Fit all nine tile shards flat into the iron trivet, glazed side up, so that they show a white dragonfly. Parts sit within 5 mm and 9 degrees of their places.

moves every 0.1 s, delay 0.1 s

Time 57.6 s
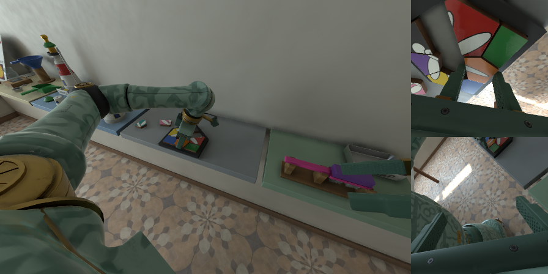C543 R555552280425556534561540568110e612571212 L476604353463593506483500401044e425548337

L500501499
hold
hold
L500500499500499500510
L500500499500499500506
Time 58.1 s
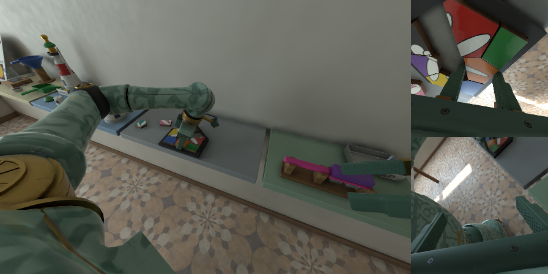C543 R555552280425556534561540568110e612571212 L476604353463593507483500401046e425549337

hold
hold
L500498500
L500494500
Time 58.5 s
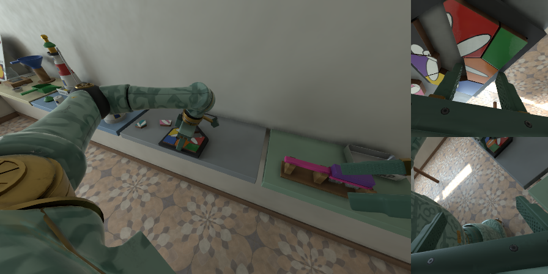C543 R555552280425556534561540568110e612571212 L476604353463593506484500401051e425549337

L499489501500497499500
L496486504500492498500
L491487510500482496520
L487490517500470494500
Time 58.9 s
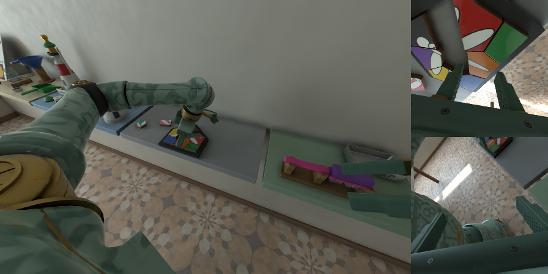C543 R554552280425556534561540569110e612571212 L476600354464593504489500401050e424546337

L484493523501461492500
L482495527503456491500
L481497529505453491500
L480499530506452492500
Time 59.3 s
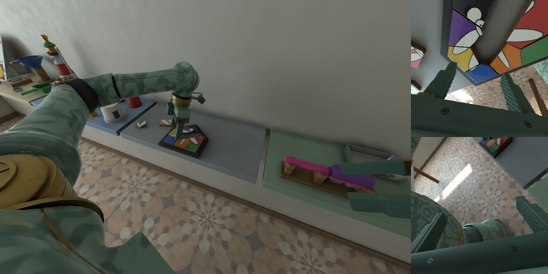C543 R555552280425556534561540568110e612571211 L470597363476597490541500409070e418543335

L480501531507452493500
L480503532509452495500
L480504532510454497500
L481504530509457498500
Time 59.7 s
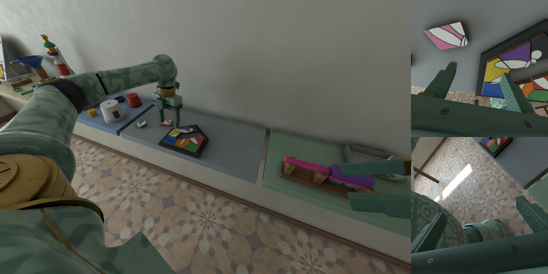C543 R555552280425556534561540568110e612571211 L461598378496599490594500466070e411543331

L484504525508465499500
L489504517506477500500
L494503509504487500500
hold
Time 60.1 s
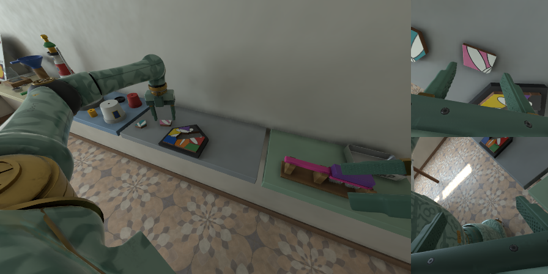C543 R555552280425556534561540568110e612571211 L455600388500600499600500510070e410543330

hold
L500500499
hold
L500503500
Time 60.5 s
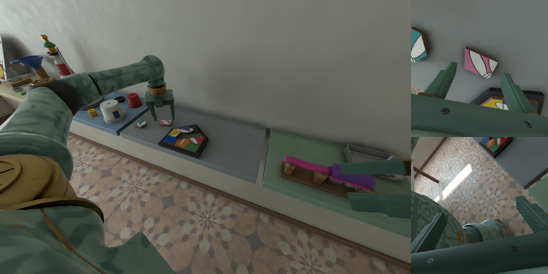C543 R555552280425556534561540568110e612571212 L454600388500600500599500512070e410543330

L500508500
L500512500500500501500
L499513499
L500510499
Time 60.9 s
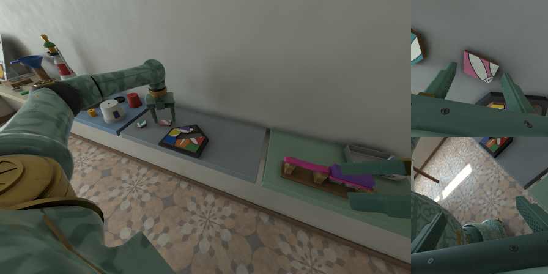C543 R555552280425556534561540568110e612571212 L454604389500600500599500512070e410544330

L500505500
L500502500500500500480
hold
hold
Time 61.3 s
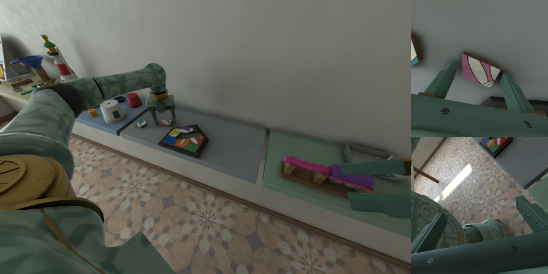C543 R555552280425556534561540568110e612571212 L454607389499600500599501512053e410545331

hold
L500496499
L500490499501500500495
L501484499501504499500
L504480497500510500500
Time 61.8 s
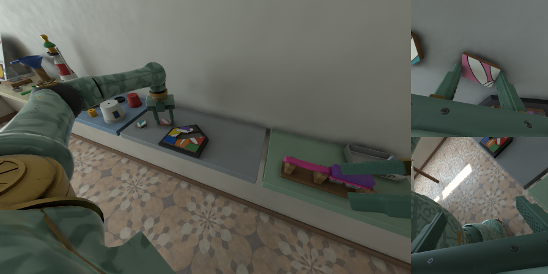C543 R555552280425556534561540568110e612571211 L454604388500600501599500512053e410544330

L509481494499520500500
L515485491500534500500
L519489488500545500500
L521493486500550500500
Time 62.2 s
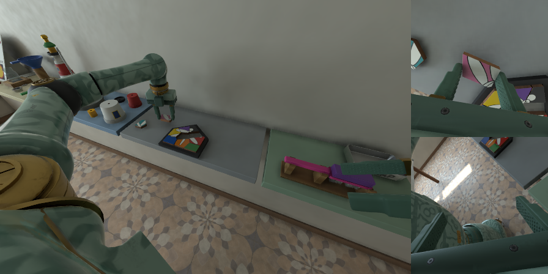C543 R554552280425556534561540568110e612571211 L458598386500600501598500482053e410543331

L523496485499553500500
L523498485499554500500
L522499486500554500500
L523499486500554500500
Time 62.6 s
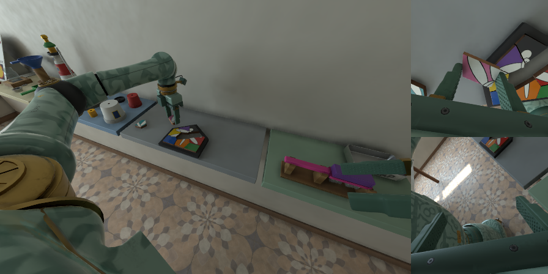C543 R554552280425556534561540568110e612571212 L467596380500600500559500419053e413544332

L522500485500554500500e508502504
L523500485500554500500
L523501486500554499500
L523503486499554499500
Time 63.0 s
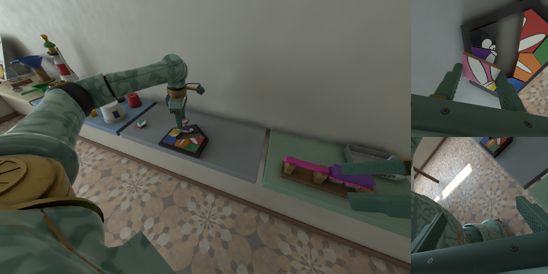C543 R554552280425556534561540568110e612571212 L477596374500600501483501401053e416546334

L521505486500552500500
L520507487500548500500
L517507489500540500500
L512507492500527499500
